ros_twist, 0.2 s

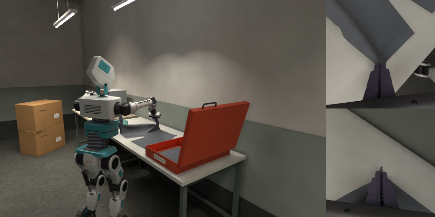R 750 -249 887, 59 -2 -81, -3 -100 0, 3. L 449 46 922, 3 -15 -99, -97 -25 1, 2. Base. Camera -1436 -1127 1512, 92 34 -19, 35 -94 1

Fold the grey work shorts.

right_twist: {linear: {x: -0.034, y: -0.052, z: 0.068}, angular: {x: -0.02, y: -0.06, z: -0.03}}
right_gripper: {position: 0.001}
left_twist: {linear: {x: -0.050, y: -0.079, z: 0.102}, angular: {x: 0.00, y: 0.00, z: 0.00}}
left_gripper: {position: 0.001}
cmd_vel: {linear: {x: 0.000, y: 0.000}, angular: {z: 0.00}}
